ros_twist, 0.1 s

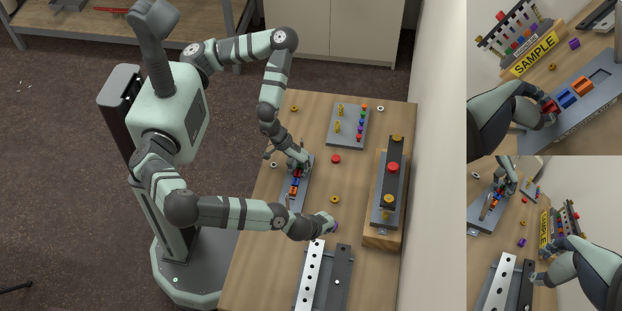R 559 -243 158, -1 0 -100, 49 87 0, 36, tips 13 15 105, 20 63 105, 5 64 106, -9 34 55. L 438 30 43, -1 -19 -98, -100 -6 3, 18, tips 12 -23 104, 20 -53 105, 5 -54 105, -9 -36 47. Base. Camera 685 -955 1461, -27 56 -78, 95 28 -13

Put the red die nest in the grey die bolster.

right_twist: {linear: {x: 0.000, y: 0.000, z: 0.000}, angular: {x: 0.00, y: 0.00, z: 0.00}}
right_gripper: {position: 0.036}
right_thumb: {thumb_x: 0.000, thumb_y: 0.000, thumb_z: 0.000}
right_index: {index_x: 0.000, index_y: 0.000, index_z: 0.000}
right_middle: {middle_x: 0.000, middle_y: 0.000, middle_z: 0.000}
right_ring: {ring_x: 0.000, ring_y: 0.000, ring_z: 0.000}
left_twist: {linear: {x: 0.000, y: 0.000, z: 0.000}, angular: {x: 0.00, y: 0.00, z: 0.00}}
left_gripper: {position: 0.003}
left_thumb: {thumb_x: -0.020, thumb_y: 0.049, thumb_z: 0.020}
left_index: {index_x: 0.004, index_y: -0.035, index_z: 0.017}
left_middle: {middle_x: 0.001, middle_y: -0.015, middle_z: 0.009}
left_ring: {ring_x: 0.000, ring_y: 0.000, ring_z: 0.000}
cmd_vel: {linear: {x: 0.000, y: 0.000}, angular: {z: 0.00}}
